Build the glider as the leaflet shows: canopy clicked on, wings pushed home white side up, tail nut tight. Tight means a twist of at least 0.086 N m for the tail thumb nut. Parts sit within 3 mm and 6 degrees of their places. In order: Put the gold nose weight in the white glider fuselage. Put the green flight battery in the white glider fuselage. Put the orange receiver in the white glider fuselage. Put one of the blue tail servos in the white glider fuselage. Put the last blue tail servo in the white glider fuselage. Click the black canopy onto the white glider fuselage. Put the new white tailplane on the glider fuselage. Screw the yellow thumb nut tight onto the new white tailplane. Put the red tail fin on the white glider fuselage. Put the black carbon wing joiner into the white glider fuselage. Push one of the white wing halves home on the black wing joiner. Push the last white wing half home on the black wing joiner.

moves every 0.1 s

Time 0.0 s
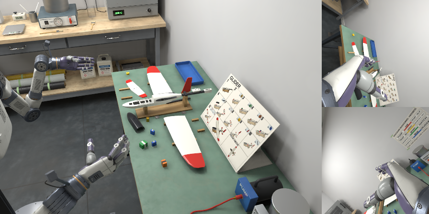C538 R456653401508484598597479489096t515488623i521606624m504606625r487607622l472604602e367720341 L401670565595487471468457416096t515512623i521394624m504394625r487393622l472396602e311740545

hold
Lm500502500
Li498500500m500519499r500511501l500502501
Li496500500m500544485r500542494l502524507
Li495500500m501555462r502563467l506554496
Lm502541456r503551448l507561468
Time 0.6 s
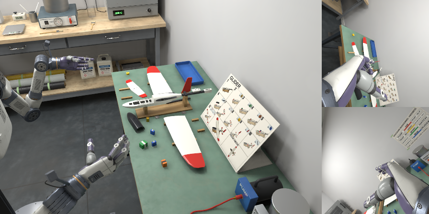C538 R456654401508484598597479489096t515488623i521606624m504606625r487607622l472604602e367720341 L401670565595487471468457416076t515512623i517395624m505447599r488449603l476437606e311740545

Li498500500m502518469l505539455
Lm501504487l501511465
Lm500501494l500499484
Rt500501500i500499500m500499500r500499500l500499500 Lt500499500i500501500m500500495r500499495l500499494
Rt500504501i500495501m500495500r500495500l500497502 L502500499500501501500t500489501i500511501l501500497
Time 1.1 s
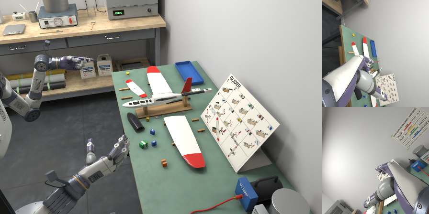C538 R456654401508485598597479489096t515489623i521604625m504606625r487606622l472603603e367720341 L401670565595487471468457416070t515511623i516396624m506456575r490460568l478461561e311740545

Ri500494501 L506499498501503503500t500486501i500512501
Rt500505501m500495500r500495500 L513501496502506507500t500485501i500515501r500500499
Rt500506501m500500501r500497500l500497502 L519504494503509510500t500487500i500514500
Rt500510502i500496501m500499500 L522508493504511512500t500487500i500513500
Rt500503501i500498501m500499500 L524510492505513513500t500487500i500512500
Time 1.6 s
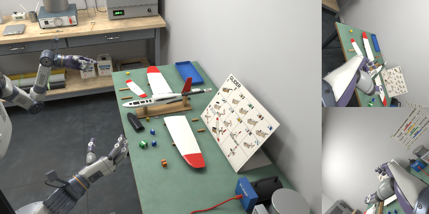C538 R456654401508484598597479489088t515497625i521599626m504601626r488600622l472600605e367720341 L408672562591501459464456418039t515491624i516418625m506456574r490460566l479461560e315733554

Rt500505501i500496501m500497500 L524511492506513513500t500488500i500512500
Rt500508501i500495501m500497500 L524511492506512513500t500490500i500505500
Rt500509501m500497500 L524511492507512513500t500497500i500505500
Ri500497500 L524512492507513513500t500498500
Rt500489498i500506499m500501500 L523513492507513512500i500502500
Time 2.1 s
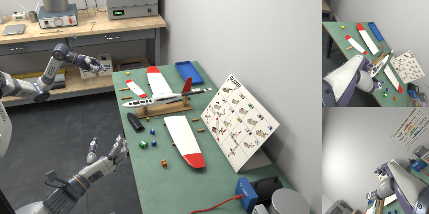C538 R456654401508484598597479489073t515507627i521592627m504597626r488600622l472599605e367720341 L422680556574529439455455423021t515479624i516429625m506456574r490460566l479461560e322722566

Rt500488498 L523513492508512512500t500494499i500506499m500500499r500500498l500500498
L524513492509512512500t500498500i500503500m500500501r500500499l500500499
L524512492509512511500t500493499i500507499m500500499r500500498l500499499
L523513491509513510500t500501500i499498500m500500501r500500501l500500501
L523513491510513510500
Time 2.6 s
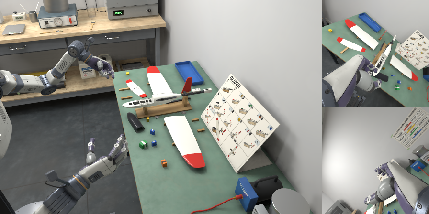C538 R456654401508484598597479489088t515495625i521599626m504598626r488600622l472599605e367720341 L433688552550553431446457428014t515474624i515433625m506457574r490460565l479461559e334711571

L523514491510512510500
L523513491511512509500
L523514491511512509500
L522514491511512508500
L522514491512513507500
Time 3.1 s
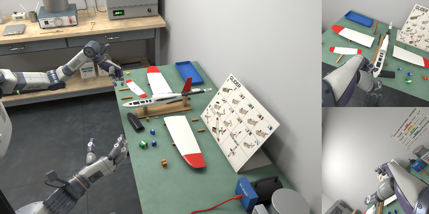C538 R456654401508484598597479489088t515495625i521599626m504598626r488600622l472599605e367720341 L444696547524573435437461433018t515476624i515430625m506456574r490460566l479461560e349703568

L522514491512513507500
L522514490512512507500
L521514490513512507500
L520514490513512506500
L520514491513512505500
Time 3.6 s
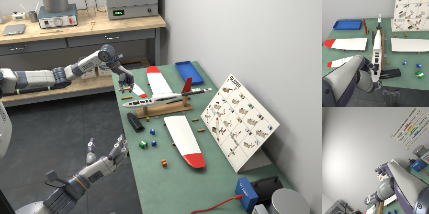C538 R456654401508484598597479489088t515495625i521599626m504598626r488600622l472599605e367720341 L455705542500587451426467441018t515476624i515430625m506456574r490460566l479461560e362694562

L519514491513512504500
L519514491514512504500
L518515490514513503500
L517515490514513503500
L517515491514512502500
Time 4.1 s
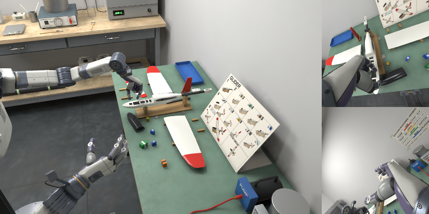C538 R456654401508484598597479489088t515495625i521599626m504598626r488600622l472599605e367720341 L463712539485595474417474451018t515476624i515430625m506456574r490460566l479461560e372688553

L517515491514512502500
L515515491514512501500
L515515491514513501500
L514515491514513500500
L513515492514512499500
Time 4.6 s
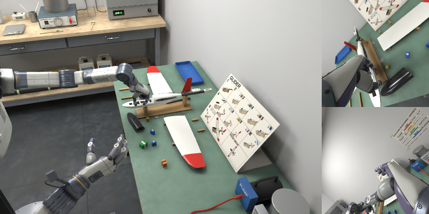C538 R456654401508484598597479489088t515495625i521599626m504598626r488600622l472599605e367720341 L472721535480598506407483468018t515476624i515430625m506456574r490460566l479461560e379686544

L512516492514512499500
L511516492514513499500
L510516493514513498500
L508516493514513497500
L507516494514513497500
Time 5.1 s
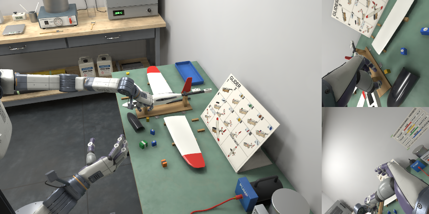C538 R456654401508484598597479489088t515495625i521599626m504598626r488600622l472599605e367720341 L477728533487594532401491486018t515476624i515430625m506456574r490460566l479461560e381688539

L506515495514512496500
L505515495513512496500
L503515496512512496500
L502511498510510496500
L500509499507507497500
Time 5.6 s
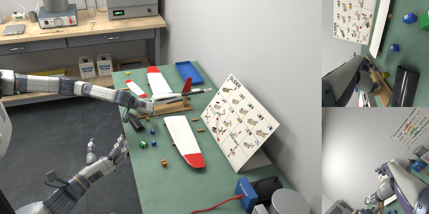C538 R456654401508485598597479489088t515495625i521599626m504598626r488600622l472599605e367720341 L480736531503583555400499507018t515476624i515430625m506456574r490460566l479461560e379693539

L500505499504504498500
hold
hold
hold
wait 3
L500504501500501500500
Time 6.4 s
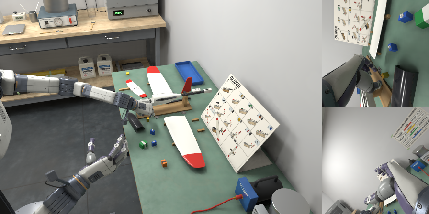C538 R456654401508484598597479489088t515495625i521599626m504598626r488600622l472599605e367720341 L480737531506582557400500509018t515476624i515430625m506456574r490460566l479461560e378694540

L500508503e499500503
L500512504
L501513503
L500512501
L500509501t500496500i500504500
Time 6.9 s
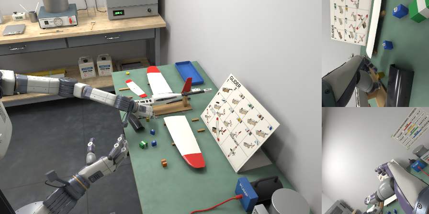C538 R456654401508485598597479489088t515495625i521599626m504598626r488600622l472599605e367720341 L480742533506582557401500510018t515476624i515430625m506456574r490460566l479461560e377696540

L500505501
L500503501
Lt500497500i500504500
Lt500497500
Li500504500
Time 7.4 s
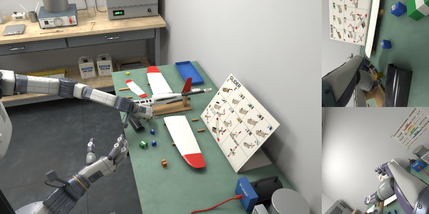C538 R456654401508485598597479489088t515495625i521599626m504598626r488600622l472599605e367720341 L480744533506582557401500510009t515471624i515436625m506457574r490460566l479461560e377696540

Lt499497500i500504500
Lt499497500i500504500
Lt500497500i501504500
Lt500497500i500505500
Lt500498499i500503499
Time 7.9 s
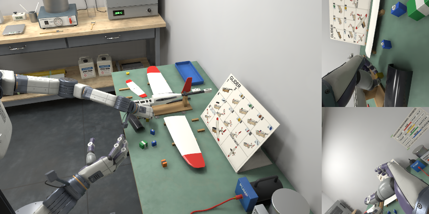C538 R456654401508485598597479489088t515495625i521599626m504598626r488600622l472599605e367720341 L480744533506582557401500510005t515468624i515440626m506457574r490460566l479461560e377696540

Lt501493498i501507497m500500498r500500498l500500498
L500499500t501488496i502511495m500500497r500500497l501500497
L500493500i502511496
L500485500m500500497r500500497l501499497
L500482500t501488497m500500497r500500497
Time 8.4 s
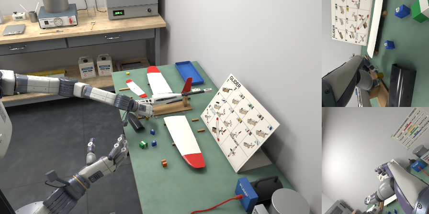C538 R456654401508485598597479489088t515495625i521599626m504598626r488600622l472599605e367720341 L480740533506582557401500510004t515467624i516441625m506456571r490460562l479461556e377695541

L500483500m500500497l500500498
L500490500m500500497r500500497l500500498
L500496500
Lm500500497r500499497l500499498
hold
Lm500500497l500499498
Lm500500497r499499498
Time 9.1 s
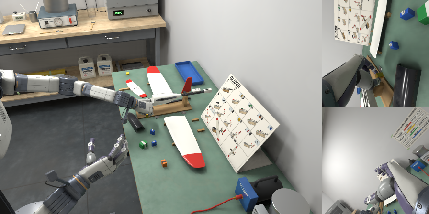C538 R456654401508484598597479489088t515495625i521599626m504598626r488600622l472599605e367720341 L480736533506582557401500510003t515467624i516441625m507456565r491459558l479459552e378694542

hold
hold
L499493500499503499500
L498485501499507498500m500499499r500498499l500499500
L495475504497512498500
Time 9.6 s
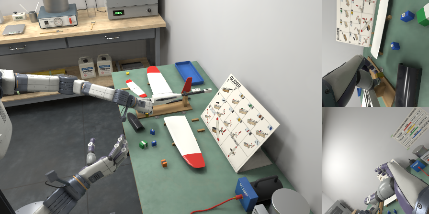C538 R457654401508484598597479489088t515495625i521599626m504598626r488600622l472599605e367720341 L480733533510582556401502515004t515467624i516441625m507456563r490458556l478459551e376693544

L492470505496516498500
L489470507495518497500e480490535
L487474508495518497500
L485478510494519498500
L485481511494519499500
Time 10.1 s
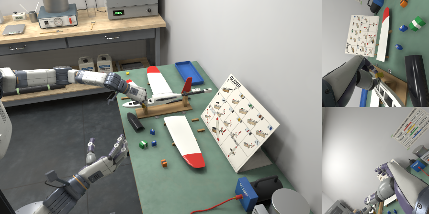C538 R456654401508485598597479489088t515495625i521599626m504598626r488600622l472599605e367720341 L475719536530585543411508545004t515467624i516441625m507455562r490457556l478458551e366689561

L484485512494519499500
L484488511494519499500
L483491512494519500500
L483492512494519500500
L483496512494519500500
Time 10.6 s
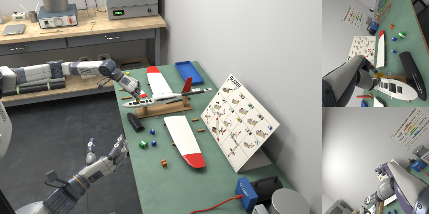C538 R456654401508485598597479489088t515495625i521599626m504598626r488600622l472599605e367720341 L467713541542588521432515571004t515467624i516441625m507455562r490457556l478458551e354687572

L484498512494519501500
L485501512494519501500
L485504512494519502500t502489497
L487509511494519502500
L490513509495517502500
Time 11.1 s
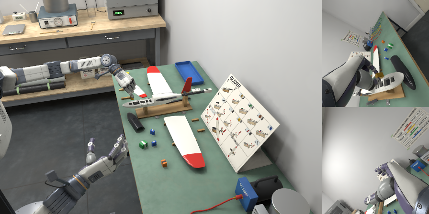C538 R456654401508485598597479489088t515495625i521599626m504598626r488600622l472599605e367720341 L459713546544590499456522587004t515467624i516441625m507455562r490457556l478458551e351689574

L493514506496513501500
L497511502497509501500
L499507501499505501500
hold
hold
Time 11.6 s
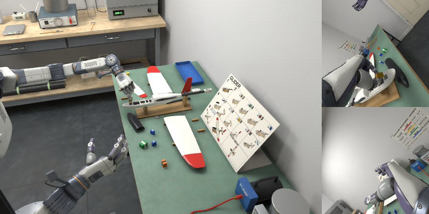C538 R456654401508485598597479489088t515495625i521599626m504598626r488600622l472599605e367720341 L457719548541590486473527592004t515467624i516441625m507455562r490457556l478458551e354691571

hold
hold
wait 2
L500503499501498500500
L500506499501497500500
L500508500501497501500
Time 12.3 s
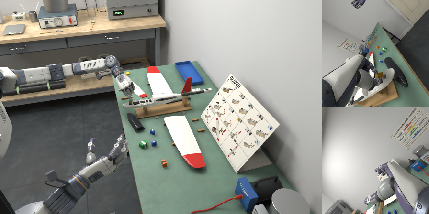C538 R456654401508485598597479489088t515495625i521599626m504598626r488600622l472599605e367720341 L457721547541590489470525592004t515467624i516441625m507455562r490457556l478458551e353692571

L500508500
L501505501
L501502502501500499500
L501500501502500498500
L500500500504500497500
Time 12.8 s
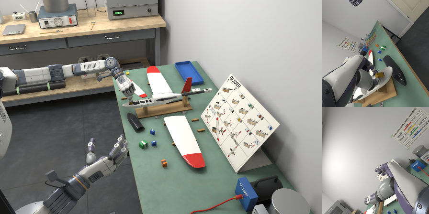C538 R456654401508485598597479489088t515495625i521599626m504598626r488600622l472599605e367720341 L457723548543590491469524592004t515467624i516441625m507455562r490457556l478458551e352693571

L499501499506500497500
L498501498507500496500
L498501498507500496500
L498501498507500496500e493497506
L499502498507500496500
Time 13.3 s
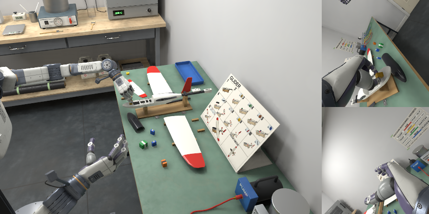C538 R456654401508484598597479489088t515495625i521599626m504598626r488600622l472599605e367720341 L457723547549587503471514595004t516467624i516441625m507455562r490457556l478458551e349692574

L499501498507500496500
L498502498507500496500
L498501498507500496500
L498501498507500496500
L499501498507500496500
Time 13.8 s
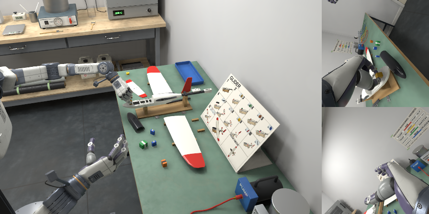C538 R456654401508484598597479489088t515495625i521599626m504598626r488600622l472599605e367720341 L456724547555582514471503596004t516467624i516441625m507455562r490457556l478458551e346692576

L499503498505500497500
L499504498503500498500t501488496i501510497
L499504499
L499504499
hold
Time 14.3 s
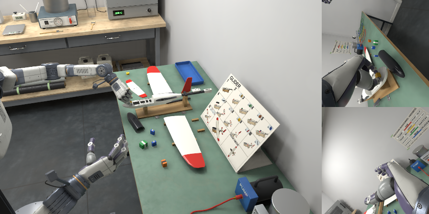C538 R456654401508485598597479489088t515495625i521599626m504598626r488600622l472599605e367720341 L456725546557580517471500596004t515466624i516440625m507455562r490457556l478458551e345693576

hold
hold
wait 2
Rt500499500m500499500
Rt500498499i498502499m500486498r500492500l501498501
Rt500496499i496505498m500459483r500465493l502481505
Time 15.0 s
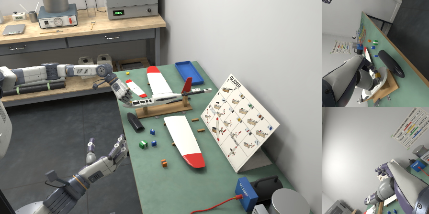C538 R456654401508485598597479489086t515494624i520600626m504589624r488594622l472598606e367720341 L456725546557580517471500596004t515466624i516440625m507455562r490457556l478458551e345693576

Rt500494499i495506498m501452464r501446470l506451495
Rt500494499i496504499m502463454r503452453l507442468
Ri498502499r502477454l504463451
Rm501496485r501495474l501489462
Rm501500495l500501486
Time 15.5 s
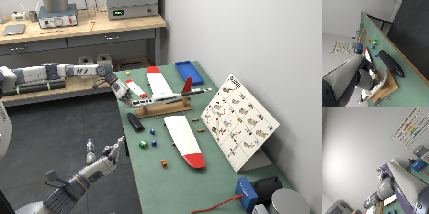C538 R456654401508485598597479489070t515488623i515602625m506544576r490540568l478538563e367720341 L456725546557580517471500596004t515466624i516440625m507455562r490457556l478458551e345693576

Ri500503499r500500498l501500498
Rm500500499r500500499l501500498
R499498501502499500500
R498496503504498501500r500500499e500500501
R497494505507496502500e500499499
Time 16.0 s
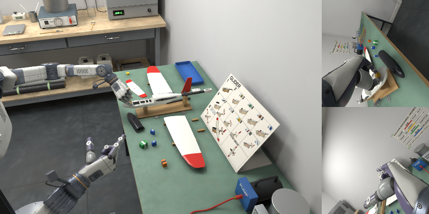C538 R456652402506481598598481490072t515488623i515604624m506544575r490540566l479538561e367720342 L456725546557580517471500596004t515466624i516440625m507455562r490457556l478458551e345693576

R496492505511494503500l500501499e500499499
R495490506514493505500e501501501
R495488506517492507500e501501502
R495487506520491508500e501501502
R497487505522489510500e502500501
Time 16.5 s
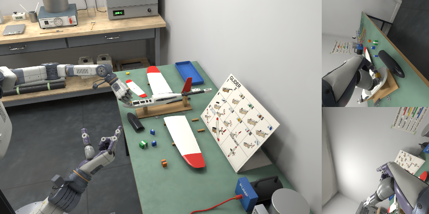C538 R453646404497456590600492499072t515488623i515604624m506544575r490540566l479539560e367720342 L456725546557580517471500596004t515466624i516440625m507455562r490457556l478458551e345693576

R499488504524488512500e502500502
R502490502526488515500e502501502
R506494501527488518500e502501502
R511499500528487522500e502501502
R515505500529486525500e502501502
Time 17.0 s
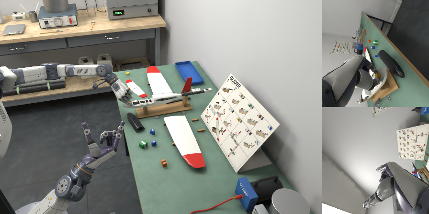C538 R456640404500418558596517524072t515487623i515604624m506544575r490540566l479539560e368720343 L456725546557580517471500596004t515466624i516440625m507455562r490457556l478458551e345693576

R519513502529486528500e502501502
R522522506528486531500e502501502
R523532510527487534500e502500502
R523541515526487537500e501500501
R520549521524486539500e502500501
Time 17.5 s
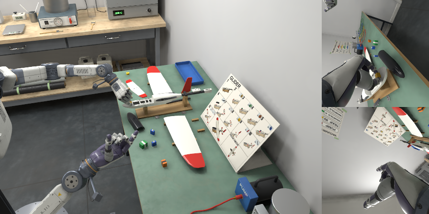C538 R470656408549414514561546565072t515487623i515604624m506544575r490540566l479539560e369721344 L456725546557580517471500596004t515466624i516440625m507455562r490457556l478458551e345693576

R516555525522487541500e503500502
R516562526522488545500e506501505
R515564526522491548500e510502510
R509564528520493549500e514503513
R498561532517493548500e515502514
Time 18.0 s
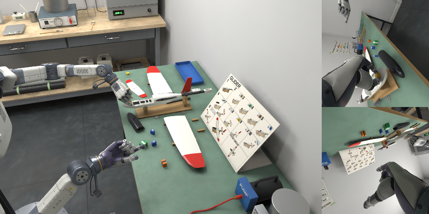C538 R478692422597477504507542590072t515487623i515604624m506544575r490540566l479539560e373722349 L456725546557580517471500596004t515466624i516440625m507455562r490457556l478458551e345693576

R486556535513492547500e515501514
R475550536510491545500e515500514
R468542535507491541500e514500514
R463534533504490538500e513500514
R460526529502490534500
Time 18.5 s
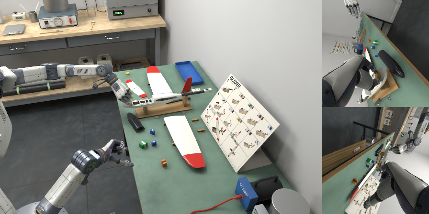C538 R462718441585549520467519593072t515487623i515604624m506544575r490540566l479539560e380723357 L456725546557580517471500596004t515466624i516440625m507455562r490457556l478458551e345693576

R461520523501490530500
R463515518500491526500
R468510513499492521500
R472507510498492517500e507500509
R478503507498494513500e505501509
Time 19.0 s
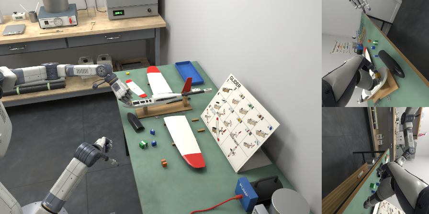C538 R443725449555578530449503586072t515487623i515604624m506544575r490540566l479539560e385722361 L456725546557580517471500596004t515466624i516440625m507455562r490457556l478458551e345693576

R485502505499496509500
R492501502499497505500
hold
R500500500500500501500
hold
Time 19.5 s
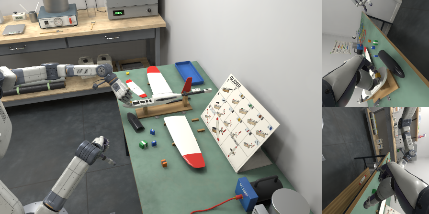C538 R440726450548582531446500584072t515487623i515604624m506544575r490540566l479539560e386722363 L456725546557580517471500596004t515466624i516440625m507455562r490457556l478458551e345693576

hold
R500502500t500505501i500495501 Lt502492497i501508497
R500505500t500512501i500488501 Lt501497499i501503499
R500515499t500513501i500488500 Lt500501500i500499500
R500524499t500513500i500492499 L500499500t500503500i500497500
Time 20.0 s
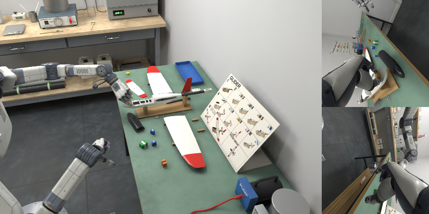C538 R440729450548582531446500584055t515498624i515592626m506544575r490540566l479539560e385723362 L456725546557580517471500596005t515468624i516440625m507455562r490457556l478458551e345693576

R500523500t500513500i500491499 L499493500t500505500i499495500
R500515500t500513500i500487500 L497484500
R500507500t500513500i500487500 L490471503t500502500i499497500m500500501r500501501l500500501
Rt500504500i500496500m500500499 L483461505499501500500t500501500i500498500m500501505r500502504l501502503
Rt500502500i500497500 L475458508498501500500m500503506r500501503l500501503
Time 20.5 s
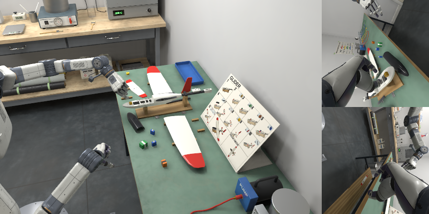C538 R440736450548582531446500584030t515516624i515577625m506544574r490540566l479539560e382725362 L452714547557580516472501596012t515472624i515434625m507455564r490458557l478459552e342689579

Rt500502500 L469459510498500500500m500500505r500502506l501502505e475481517
L465461513497500500500m500500503r500500504l500501503
Rt500503500i500497500 L463465513497500501500m500500502r500500504
Rt500508499i500491499m500500498r500500498l500500498 L462469513497500501500m500500502r500500502l500500502
Rt500502500i500498500m500500501r500500499l500500499 L464474512497500501500m500500502r500500502
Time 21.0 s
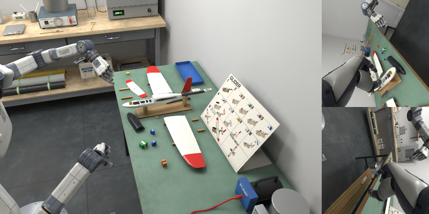C538 R440736450548582531446500584021t515521624i515571625m506544573r490540565l479539559e382726362 L431693554557581513471505596012t515472624i515433625m507457570r490459564l478461557e326680587

Rt500499500i500502500m500500501r500500501l500500501 L472485510m500500502r500500502
Rr500500501l500500501 L482495507499500500500m500500502r500500502l501500501
L492501503499500500500m499500502l501500501
L498501501m499500502r500501501
Lm500500502l500500501
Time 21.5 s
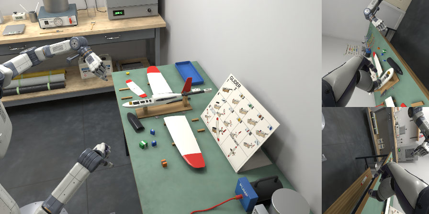C538 R440736450548582531446500584026t515518624i515575625m506544574r490540566l478539560e382726362 L424691556557581511471507596012t515472624i515433625m506457573r490459566l479461559e317677589

Lm500499502
R500500500 B501500501
B508500505
B522500514
B537500523
B549499531
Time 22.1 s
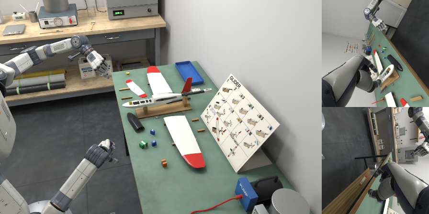C538 R444735455548582532444500583026t515518624i515575625m506544574r490540566l478539560e393726367 L426690560557581513469507595013t515472624i515433625m506456574r490460566l479461560e320677592

B556498535
R502501500500500500500 B556497535
B551495533
B541495527
B529496519
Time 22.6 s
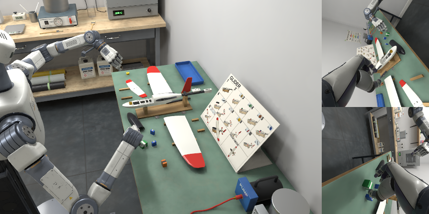C538 R472736480543582538434500575026t515518624i515575625m506544574r490540566l478539560e430725385 L440691582555582519457507590013t515472624i515433625m506456574r490460566l479461560e330677599

B513498509
hold
R496498499
hold
hold
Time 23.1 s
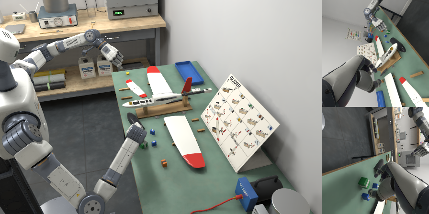C538 R475736484543582539432500574026t515518624i515575625m506544574r490540566l478539560e434726387 L441690586554581521455507589013t515472624i515433625m506456574r490460566l479461560e330677600

hold
hold
hold
hold
hold
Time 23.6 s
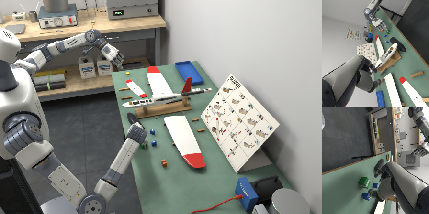C538 R475736484542582539432500574026t515518624i515575625m506544574r490540566l478539560e434726387 L442691586554581521455507589013t515472624i515433625m506456574r490460566l479461560e330677600

hold
R499500499
R498500498
hold
hold
